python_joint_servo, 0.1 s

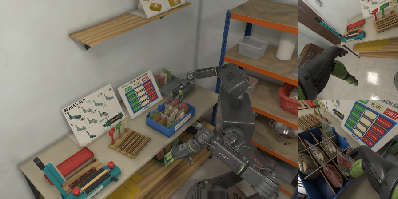R joints 94 103 -107 106 107 -44 8, 365 -443 102, -7 43 -90, 99 -8 -12, 32, tips 15 24 124, 24 70 125, 7 71 125, -10 40 66, -21 39 59. L joints 50 113 -16 131 106 -75 33, 307 359 345, 0 0 -100, -100 0 0, 96, tips 15 12 123, 21 -106 124, 4 -106 125, -13 -107 122, -28 -104 102. Torso joints 400. Base. Camera 289 1212 1361, 14 -79 -60, -99 -15 -4
right.servo_j([1.638, 1.795, -1.869, 1.856, 1.863, -0.775, 0.136])
right.gripper.move(0.032)
right.move_thumb(0.015, 0.024, 0.124)
right.move_index(0.024, 0.070, 0.125)
right.move_middle(0.007, 0.071, 0.125)
right.move_ring(-0.010, 0.040, 0.066)
right.move_little(-0.021, 0.039, 0.059)
left.servo_j([0.881, 1.967, -0.276, 2.290, 1.854, -1.304, 0.580])
left.gripper.move(0.096)
left.move_thumb(0.015, 0.012, 0.123)
left.move_index(0.021, -0.106, 0.124)
left.move_middle(0.004, -0.106, 0.125)
left.move_ring(-0.013, -0.107, 0.122)
left.move_little(-0.028, -0.104, 0.102)
torso.move(0.400)
base.move(0.000, 0.000, 0.000)

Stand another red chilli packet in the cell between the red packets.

right.servo_j([1.643, 1.802, -1.841, 1.864, 1.860, -0.806, 0.149])
right.gripper.move(0.040)
right.move_thumb(0.015, 0.021, 0.124)
right.move_index(0.025, 0.078, 0.124)
right.move_middle(0.006, 0.072, 0.125)
right.move_little(-0.021, 0.040, 0.059)
base.move(0.000, 0.000, 0.001)
